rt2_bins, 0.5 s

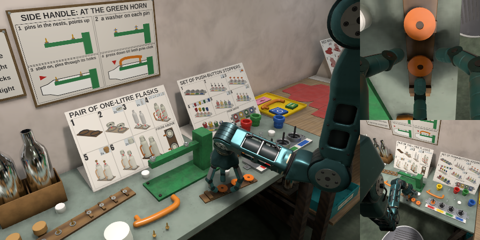R 379 -3 768, 0 0 -100, -64 77 0, 49, tips 0 -33 152, 28 16 153, -29 17 153. Base. Camera -46 627 1391, 63 -64 -44, -73 -68 -5

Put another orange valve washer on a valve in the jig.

0 128 128 125 128 128 128 223 128 135 128 122 124 128 134 124 128 128 128 128
